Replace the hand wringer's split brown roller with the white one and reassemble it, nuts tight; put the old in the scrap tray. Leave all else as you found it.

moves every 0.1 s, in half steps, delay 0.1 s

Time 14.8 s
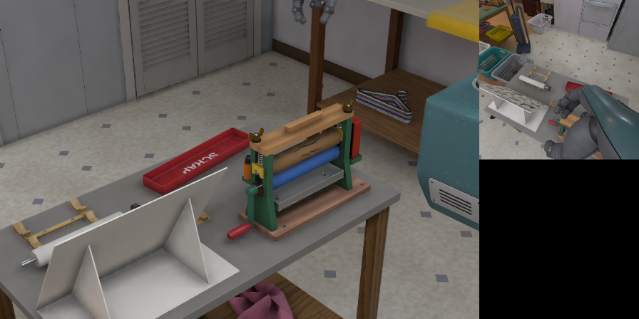C530 R535624618473575440427524563044t515518624i523576625m506577625r490540566l479539559e640620648

R465444443401512523500e509546510
R469428458394514521500e511546510
R474414480385516519500e515548509
R481404507378518515500e514548507
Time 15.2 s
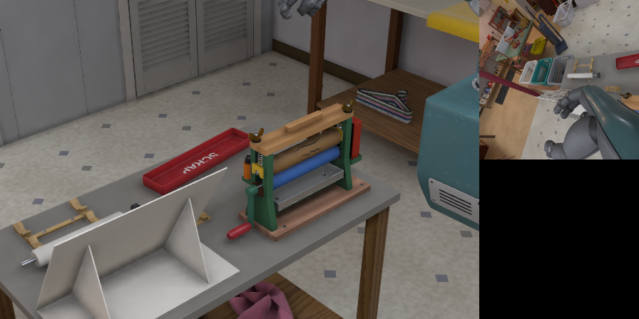C530 R529613608460524411425547547044t515518624i523576625m506577625r490540566l479539559e640626650

R489400538373520512500e520550505
R497404571371520510500e521546503
R503418602368522507500e527548501
R506444630363522504500e527546499
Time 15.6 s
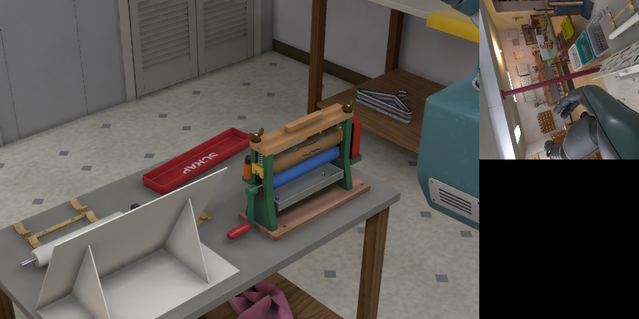C530 R526590616450447431423564506044t515518624i523576625m506577625r490540566l479539559e644635651

R509476650362522500500
R513514664361524496500
R517552665362524494500
R523590657364526493500e525540494
